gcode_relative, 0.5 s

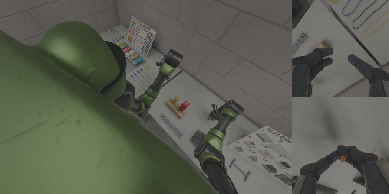R 624 -183 77, 28 -26 -92, 75 -53 38, 0, tips 0 -8 145, 12 3 145, -12 13 147. L 492 293 301, 0 0 -100, 77 64 0, 29, tips 0 24 145, 12 -22 146, -12 -23 147. Base. Camera 75 47 888, 28 33 -90, 75 -66 0

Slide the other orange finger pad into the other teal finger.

T1 G91 G1 X-13.7 Y-28.8 Z16.9 A-4.3 B-6.3 C18.9 S0.0
T2 G91 G1 X0.0 Y0.0 Z0.0 A0.0 B0.0 C0.0 S29.2
